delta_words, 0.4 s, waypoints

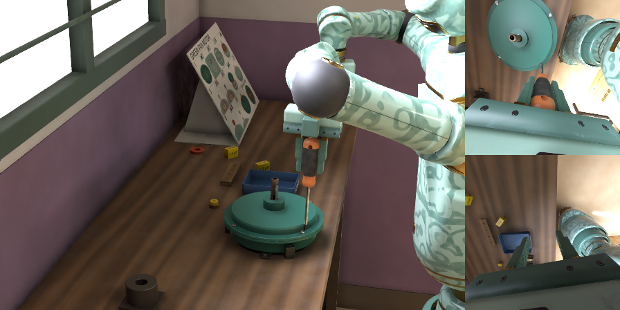R 250 610 1856, 0 100 0, 100 0 -4, 52. L 163 598 1442, -2 100 0, 97 2 -24, 31. Base. Camera 801, 0 37 93, 100 -1 0

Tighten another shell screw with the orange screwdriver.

R right 0 tipaway 0 L left 4 away 3 tipaway 1 ccw 56 close 9 B500500500
